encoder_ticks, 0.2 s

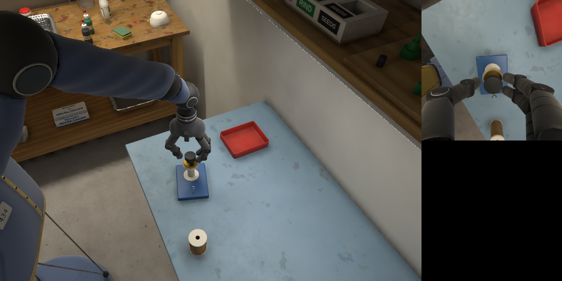R joints 147 -7 -142 105 -20 41 -145, 689 133 138, 0 1 -100, 98 -21 0, 44, tips 0 -33 176, 15 32 178, -15 33 178. Torso joints 556. Base. Camera 612 -594 1017, 14 66 -74, 98 -20 1
3717,1966,433,3244,1821,2518,393,44,0,-33,176,15,32,178,-15,33,178,556,0,0,2048

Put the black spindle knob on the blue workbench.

3714,1969,437,3244,1814,2516,391,44,0,-33,176,15,32,178,-15,32,178,557,0,0,2048
